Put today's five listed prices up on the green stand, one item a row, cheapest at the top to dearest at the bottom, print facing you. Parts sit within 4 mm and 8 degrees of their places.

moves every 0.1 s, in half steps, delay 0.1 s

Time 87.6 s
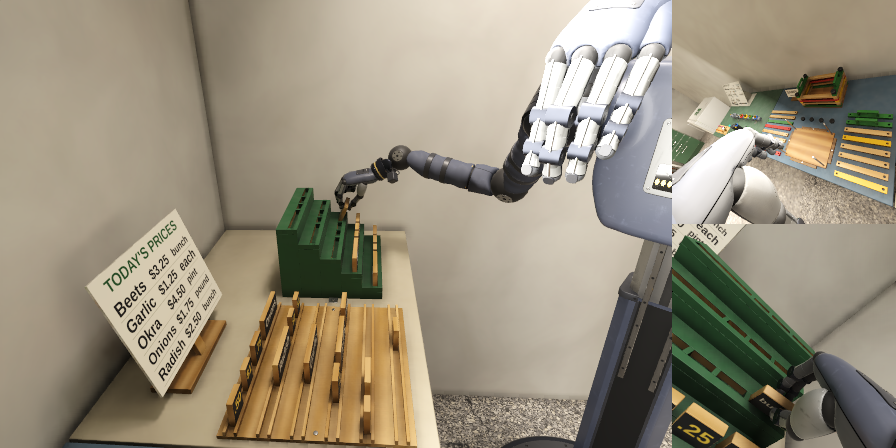C525 R500623549469594512405469504007t516536625i524559625m507558626r490543556l478542550e606594505 L548528340500600500572500570096t515512623i521394624m504394625r487393622l472396602e628499309

R487510507489496477500
R486514508488498479500
R487514507488498479500
R491510503
R496506501497500494500
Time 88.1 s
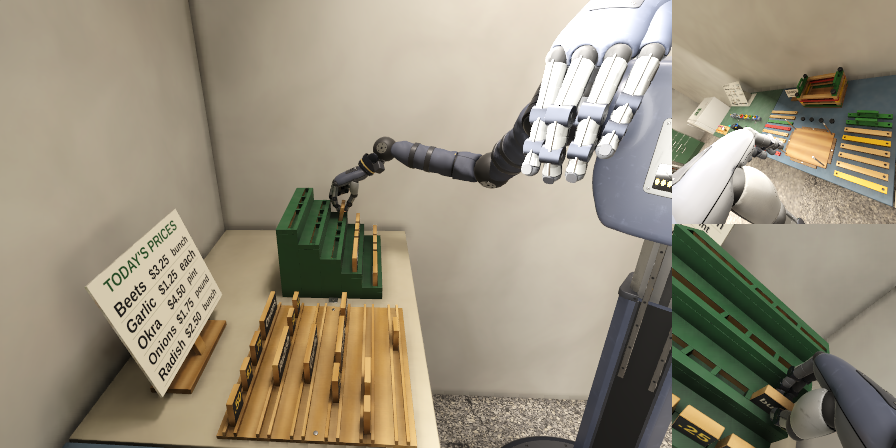C525 R498626550488599502401488504007t515536625i524558625m507558626r490543556l478542550e595586512 L548528341500600500572500570096t515512623i521394624m504394625r487393622l472396602e628499309

R500502500
hold
Rt500511496i499495498m499494497
Rt500504499i500498499m500498499
R503500500t500499500i500501500m500501500
R503498500t500498500i500502500m500502500
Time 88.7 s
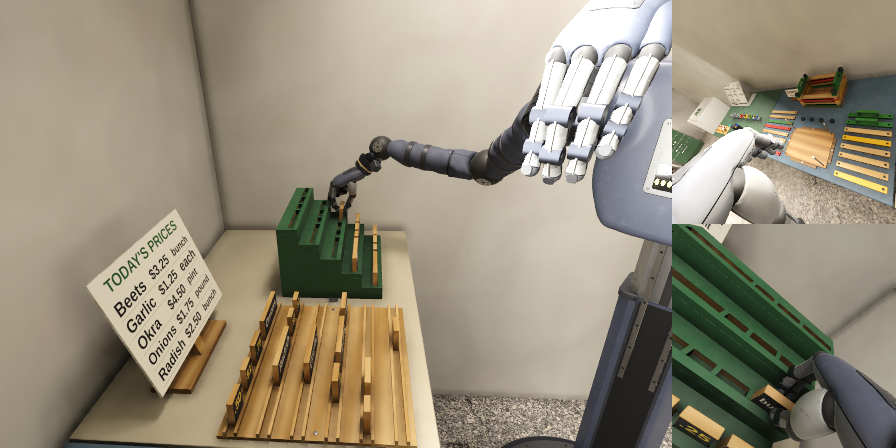C525 R497626550491600501401491504008t515536625i524559625m506558626r490543556l478542550e594585512 L548528340500600500572500570096t515512623i521394624m504394625r487393622l472396602e628499309

R503492500t500497500i500503500m500503500
R501470499t500495500i500504500m500504500
R500444492t500495500i500505500m500504499r500498504l500498504
R494436464i500502500l500499503
R489444433t500497500i500501500m500502500r500498507l501498506
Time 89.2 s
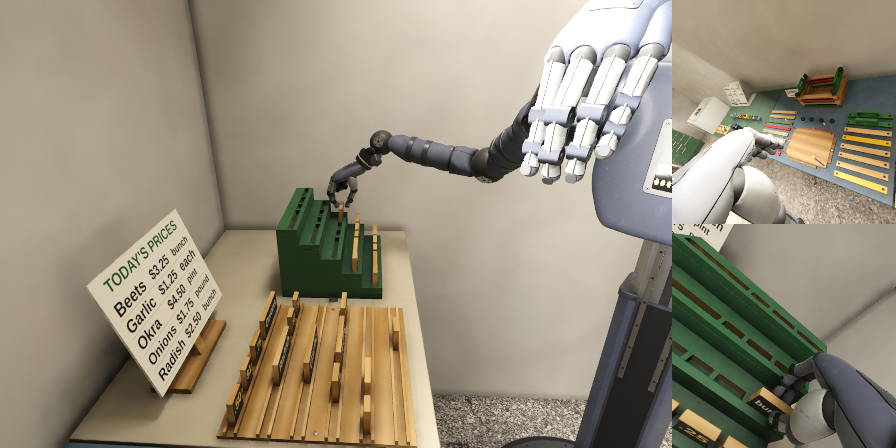C525 R497620550491600501401491504018t515531625i524564625m507563626r490543556l478542551e595583514 L548528341500600500572500570096t515512623i521394624m504394625r487393622l472396602e628499309

R486470411l500499502
R484492396500500503500m500501500r500500504l501498503
R483504392r500500502l501499503
R481506393500500503500r500500502l501500504
R483506395r500500502l500500502
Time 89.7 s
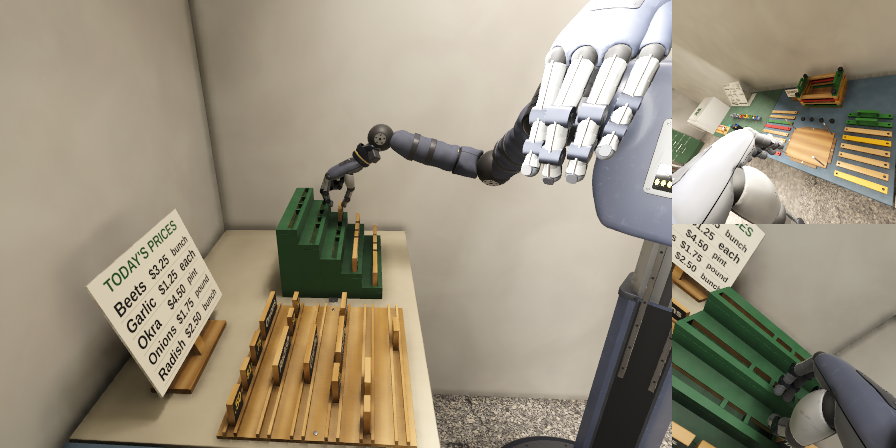C525 R493613526489599502401489505022t515528625i524565625m507565625r490541564l479539557e598586512 L548528340500600500572500570096t515512623i521394624m504394625r487393622l472396602e628499310

R484504394500500503500l500500501
R483504392
R483504392499500501500
R483504395
R483506395499500499500
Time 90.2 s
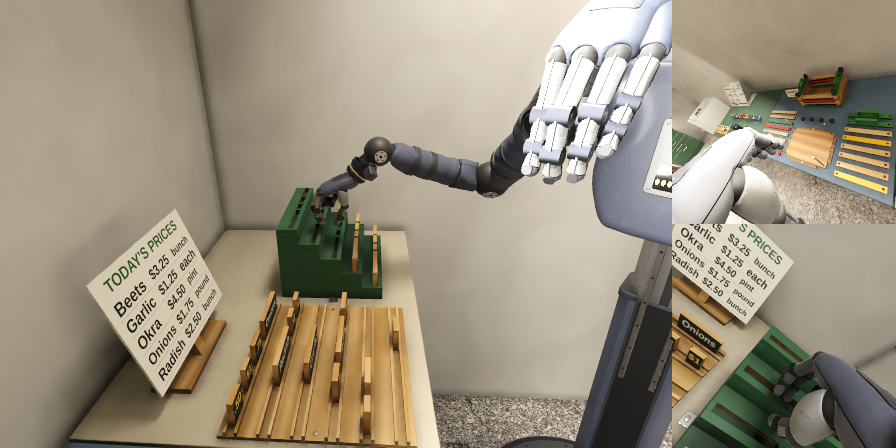C525 R488614497487599502401487505022t515528625i524565625m507566625r490541566l479539559e594592507 L548528340500600500572500570096t515512623i521394624m504394625r487393622l472396602e628499310

R483504395
R481504393500500497500
R481504393499502496500
R481504393
R480508395497500497500e437506469
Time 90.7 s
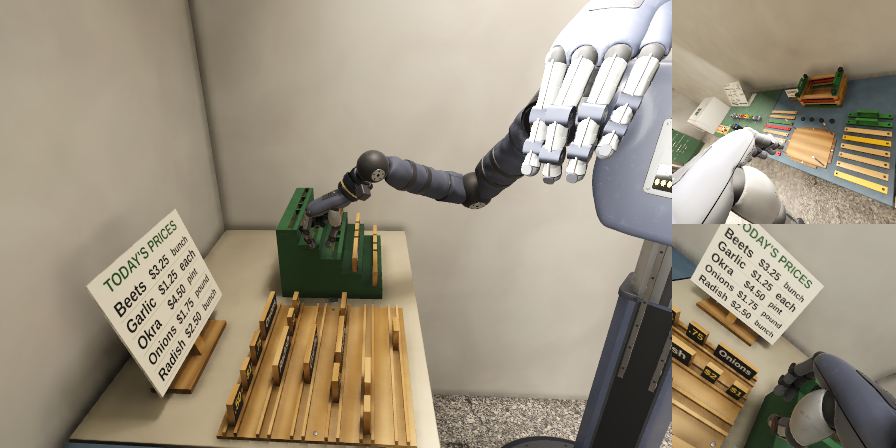C525 R483616469490599501401490506022t515528625i524565625m507566625r490541566l479539559e581597500 L548528340500600500572500570096t515512623i521394624m504394625r487393622l472396602e628499310

R477510398499500496500
R473512399
R468514397500500497500
R467518399499500496500
R464522402497500494500
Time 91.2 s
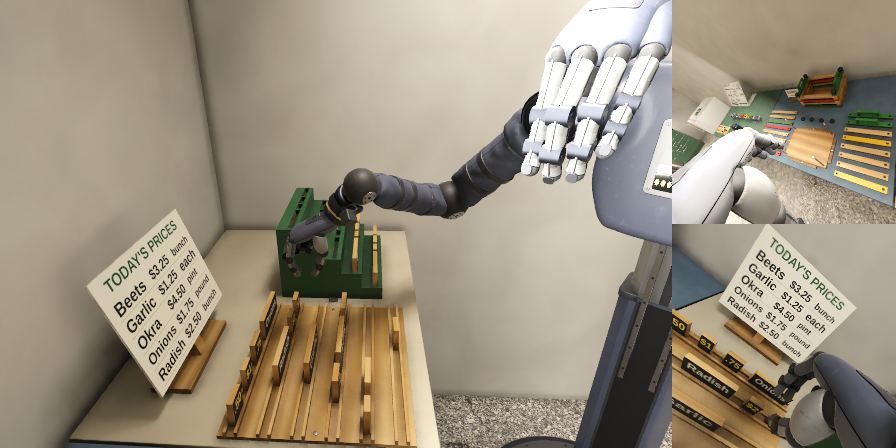C525 R476619441493600501401492507022t515528625i524565625m507566625r490541566l479539559e563599488 L548528341500600500572500570096t515512623i521394624m504394625r487393622l472396602e628499310

R460526403497500494500
R457526406499500496500
R451530408499502496500
R448532411499500496500
R447534413500500497500
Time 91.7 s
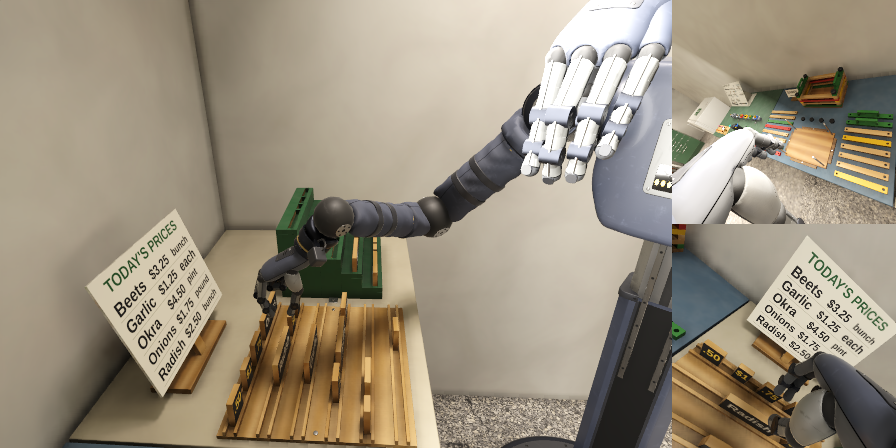C525 R464626415498600500400498508022t515528625i524565625m507566625r490541566l479539559e548600466 L548528340500600500572500570096t515512623i521394624m504394625r487393622l472396602e628499310

R448536414499500499500
R448538414
R451540420
R460542438
R475542460
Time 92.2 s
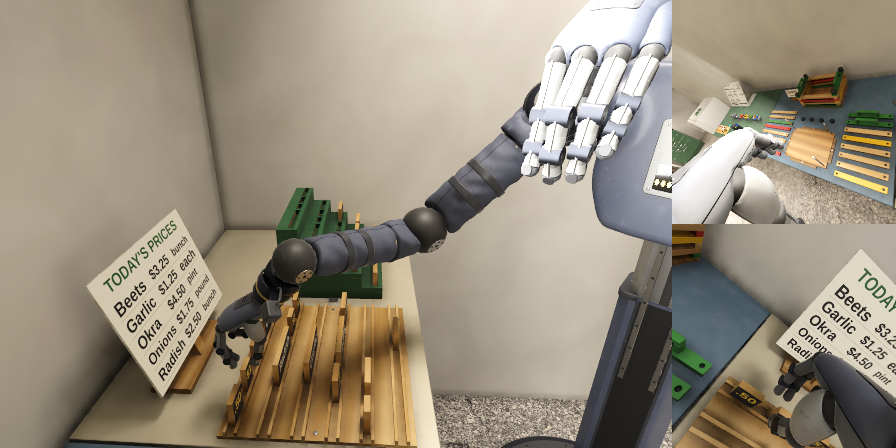C525 R450636392501600500400500507022t515528625i524565625m507566625r490541566l479539559e538595440 L548528340500600500572500570096t515512623i521394624m504394625r487393622l472396602e628499310

R489528483
R499512496
R501502501
hold
R500504500
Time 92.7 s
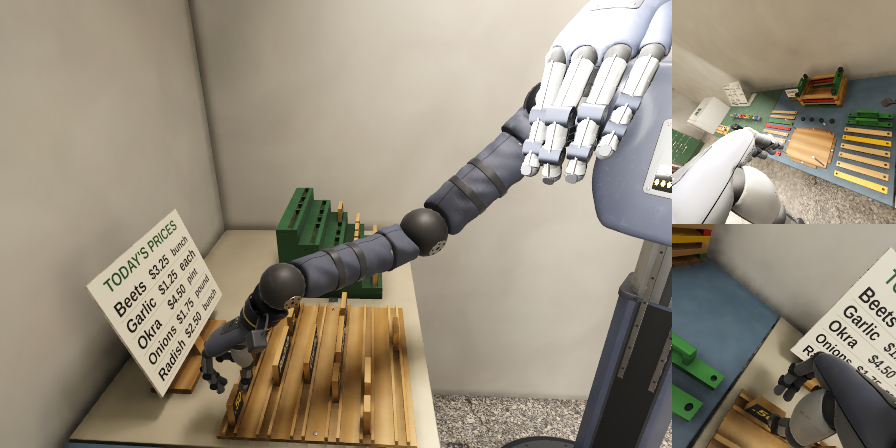C525 R447642387500600500400500507022t515528625i524565625m507566625r490541566l479539559e537592433 L548528340500600500572500570096t515512623i521394624m504394625r487393622l472396602e628499310

R500524500
R501544499t500506500i500496500m500496500
R503542500i500495500m500495500
R500530500t500506500i500495500m500495500
Rt500506500i500494500m500495500
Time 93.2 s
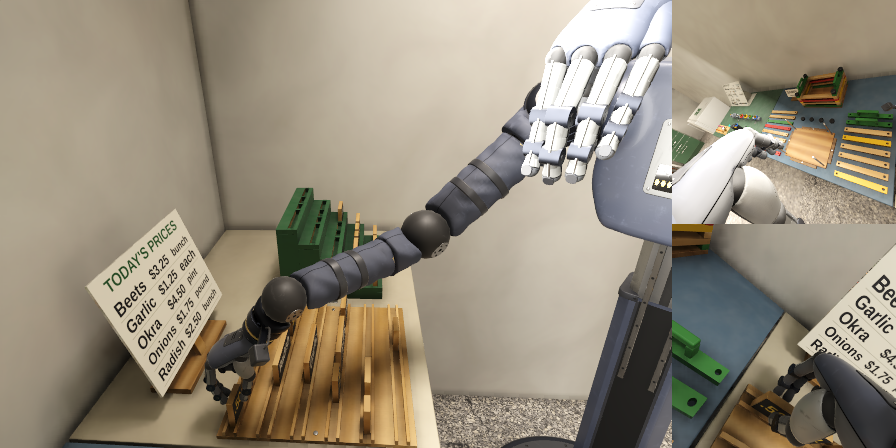C525 R447649386500600500400500507016t515532625i524562626m507563625r490541566l479539559e538593431 L548528340500600500572500570096t515512623i521394624m504394625r487393622l472396602e628499310

R500504500t500506500i500494500m500495500
Rt500501500i500498500m500495500
Rt500505498i499497499m500498499
Rt501511496i499495498m499497498r500500498l500501498
Rt501517494i498493497m499495497r500500497l501500497
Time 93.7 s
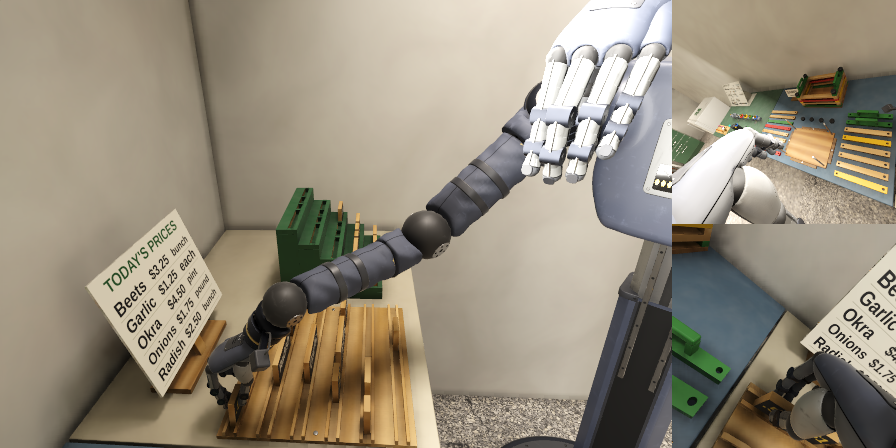C525 R447650386500600500400500507009t515534625i524558626m507558626r490541566l479539559e538593431 L548528340500600500572500570096t515512623i521394624m504394625r487393622l472396602e628499310

R500494500t501517494m499494497
R500470500i498492497m500493497r500500497l501500497
R501440501r500500497
R507416507t502515495l500500498
R515406519r500500497l500500498
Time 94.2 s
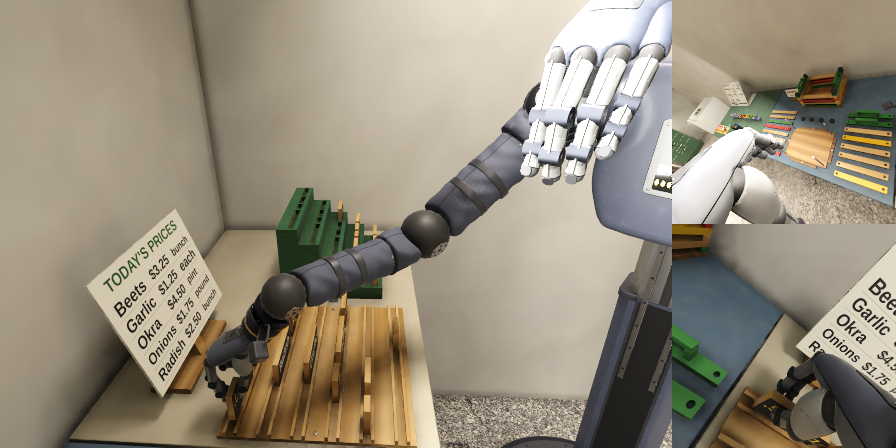C525 R447644386500600500400500507007t515536624i523558626m507559625r490540561l479539555e537593432 L548528340500600500572500570096t515512623i521394624m504394625r487393622l472396602e628499310

R533420543e503510561
R548440568r500501497l500501498
R558456581
R560464586
R560468586r499501499l500501499
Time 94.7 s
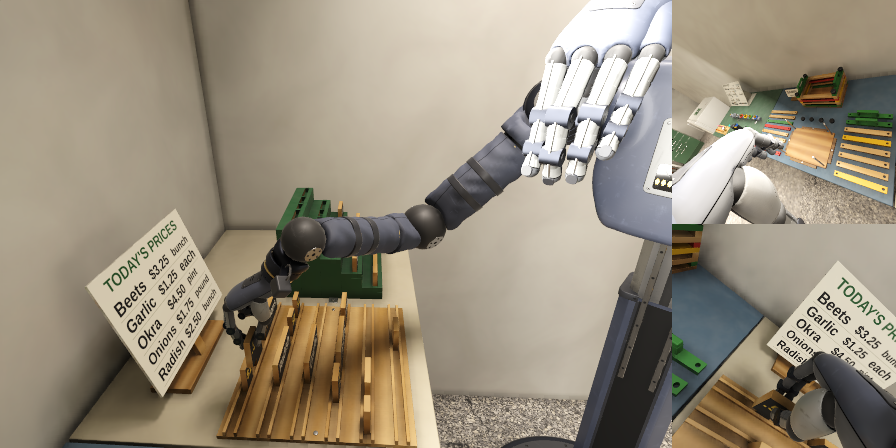C525 R456625399499600500400499508007t515536624i523558626m507558625r490541558l479540553e541597450 L548528340500600500572500570096t515512623i521394624m504394625r487393622l472396602e628499309

R559470588
R556472590
R552476595r500501499l500501499
R546480597
R543482600
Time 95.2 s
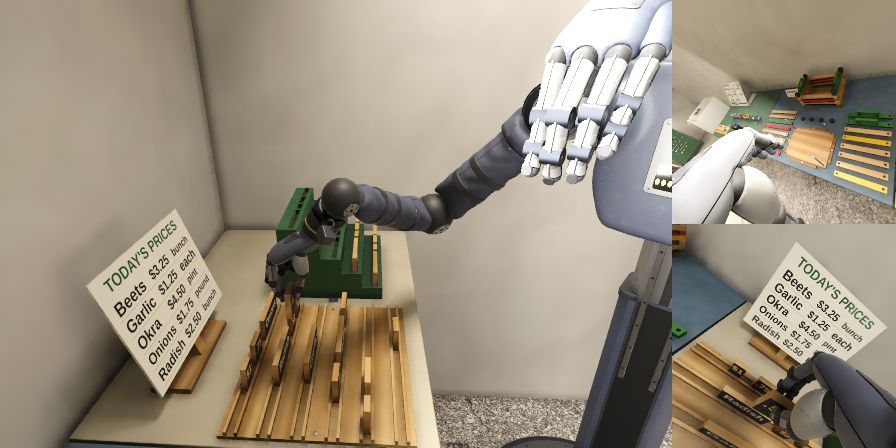C525 R472617423499600499400499508007t515536624i523558626m507558625r490542557l478541552e551599473 L548528340500600500572500570096t515512623i521394624m504394625r487393622l472396602e628499309

R537484603
R533488604
R530492604
R527494604
R523496605503500503500
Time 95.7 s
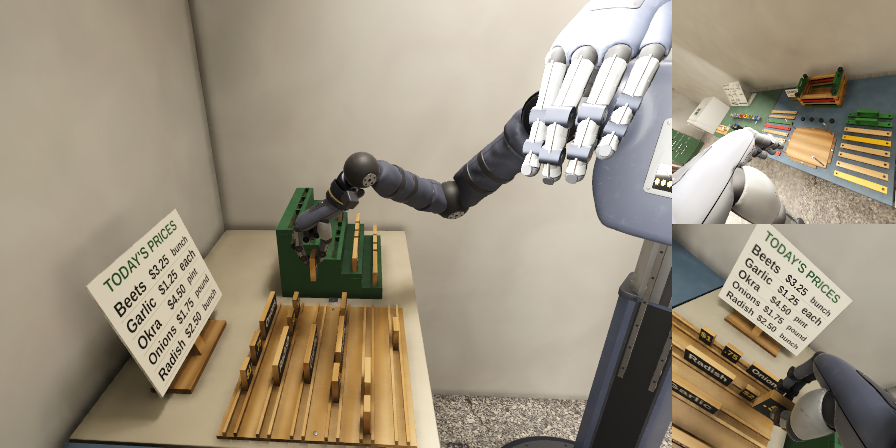C525 R482613451499600499400499507007t515536624i523558626m507558625r490543556l478542551e567598491 L548528340500600500572500570096t515512623i521394624m504394625r487393622l472396602e628499309

R522496607504500507500
R522498607507502510500
R523498605507502513500
R523498605507502516500
R523498605507502519500e577496517
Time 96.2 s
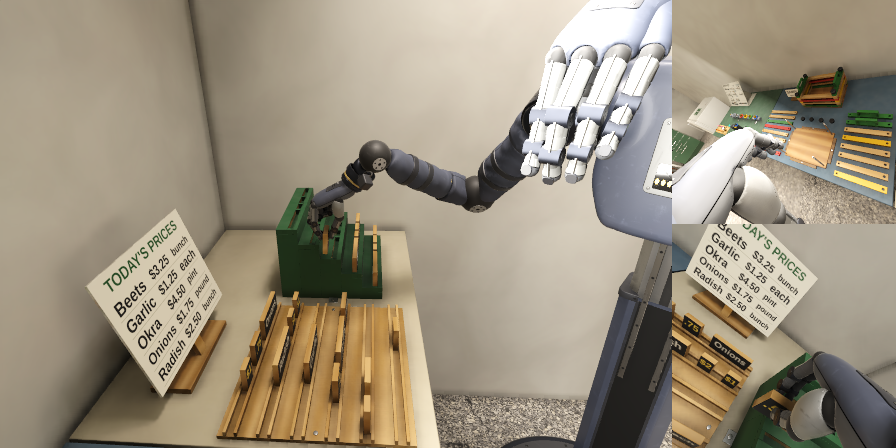C525 R488613480492600503401492508007t515536624i523558626m507558625r490543556l478542551e586598499 L548528340500600500572500570096t515512623i521394624m504394625r487393622l472396602e628499309

R523500605508502520500
R523500605508502520500
R523500605508500520500
R522500607508500517500
R522500607507502516500
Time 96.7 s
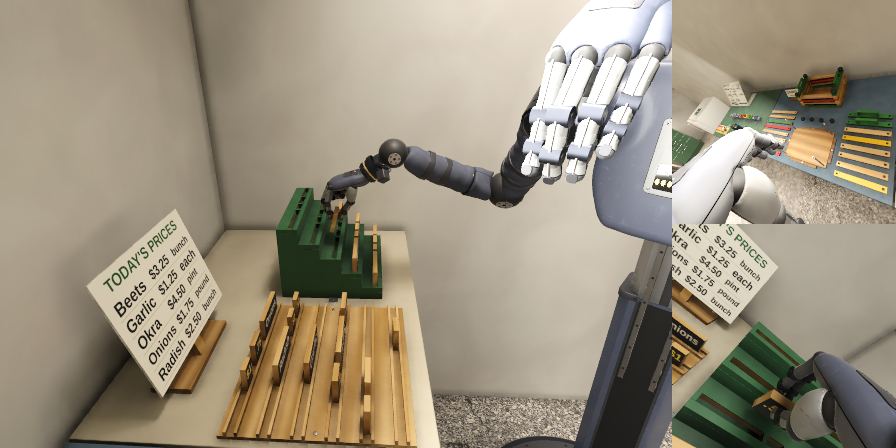C525 R494612508475596510404474508007t515536624i523558626m507558625r490543556l478542551e605597502 L548528340500600500572500570096t515512623i521394624m504394625r487393622l472396602e628499309

R519502601505502511500
R517514581504502507500
R511522555
R506518527
R501506507
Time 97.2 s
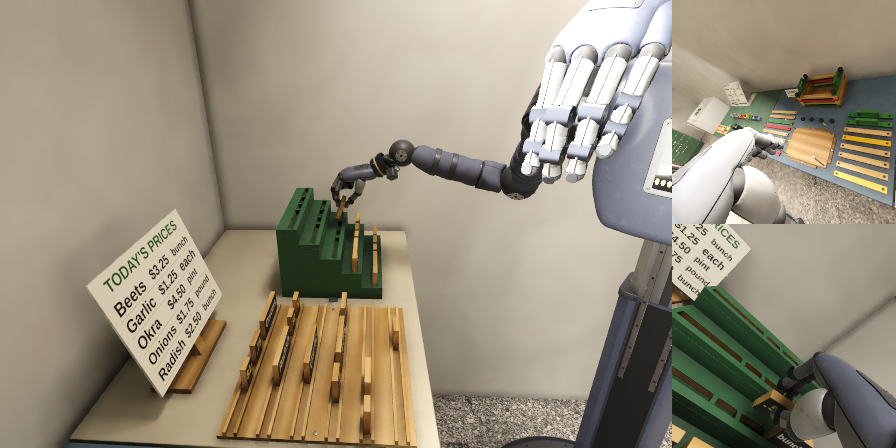C525 R498615532466593514407465507007t515536624i523558626m507558625r490543556l478542551e612592505 L548528341500600500572500570096t515512623i521394624m504394625r487393622l472396602e628499309

hold
hold
hold
hold
R501522499
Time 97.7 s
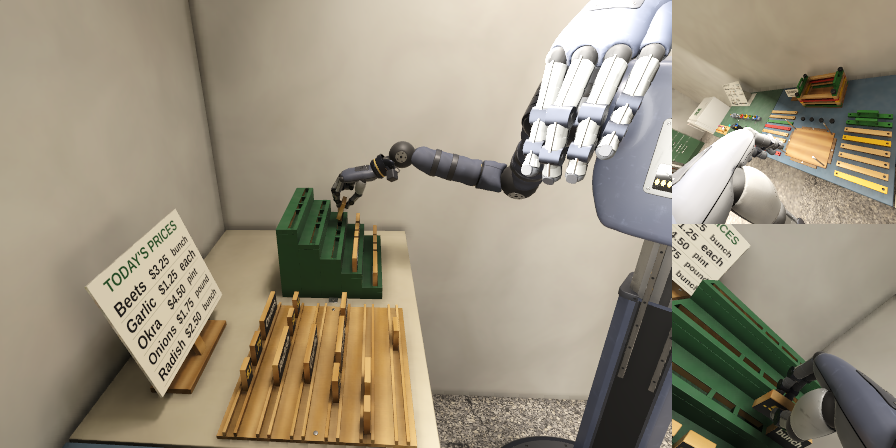C525 R498616533467593514407465507007t515536624i523558626m507558625r490543556l478542551e613592505 L548528340500600500572500570096t515512623i521394624m504394625r487393622l472396602e628499309

R503542497500500503500t501515495i499492497m499492496
R501538499
R500522497
R503510494
R507504493500500497500
